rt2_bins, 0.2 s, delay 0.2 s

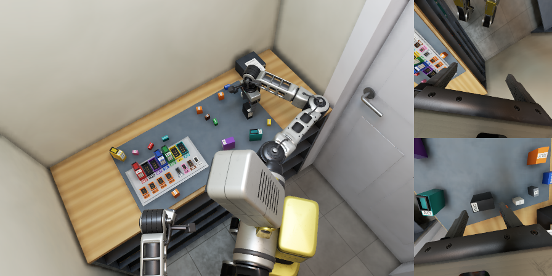R 177 -575 109, 0 0 -100, 62 -79 0, 70. L 318 126 328, 0 0 -100, 0 100 0, 110. Base. Camera 97 259 1301, 17 -45 -88, -97 -24 -6

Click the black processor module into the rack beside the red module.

0 128 128 128 128 128 127 93 128 128 128 128 128 128 0 128 128 128
